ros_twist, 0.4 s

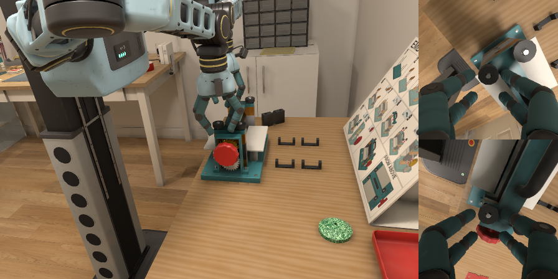R 373 -106 943, 0 0 -100, 92 39 0, 33, tips 19 -25 131, 19 25 131, -19 24 131, -19 -24 131. L 355 66 942, 0 0 -100, 81 -59 0, 34, tips 18 25 131, 19 -26 131, -19 -24 131, -19 24 131. Base. Camera 546 -757 1257, -26 85 -46, 96 24 -10

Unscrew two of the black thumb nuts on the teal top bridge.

right_twist: {linear: {x: -0.020, y: -0.003, z: 0.001}, angular: {x: 0.00, y: 0.00, z: -1.14}}
right_gripper: {position: 0.034}
right_thumb: {thumb_x: 0.000, thumb_y: 0.000, thumb_z: 0.000}
right_index: {index_x: 0.000, index_y: 0.000, index_z: 0.000}
right_middle: {middle_x: 0.000, middle_y: 0.000, middle_z: 0.000}
right_ring: {ring_x: 0.000, ring_y: 0.000, ring_z: 0.000}
left_twist: {linear: {x: -0.013, y: 0.014, z: 0.002}, angular: {x: 0.00, y: 0.00, z: -1.14}}
left_gripper: {position: 0.033}
left_thumb: {thumb_x: 0.000, thumb_y: 0.000, thumb_z: 0.000}
left_index: {index_x: 0.000, index_y: 0.003, index_z: 0.000}
left_middle: {middle_x: 0.000, middle_y: 0.000, middle_z: 0.000}
left_ring: {ring_x: 0.000, ring_y: 0.000, ring_z: 0.000}
cmd_vel: {linear: {x: 0.000, y: 0.000}, angular: {z: 0.000}}
